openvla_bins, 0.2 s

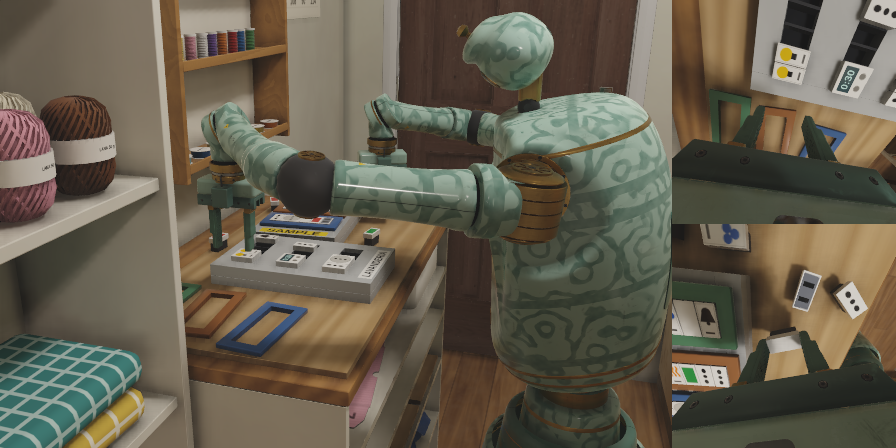R 108 -55 1668, 0 95 30, 100 -3 8, 43. L -187 33 1275, 0 95 30, 95 9 -29, 53. Base. Camera 532, 0 -95 -31

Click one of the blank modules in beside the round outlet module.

127 112 120 128 123 127 76 128 128 128 128 128 128 122 128 128 128
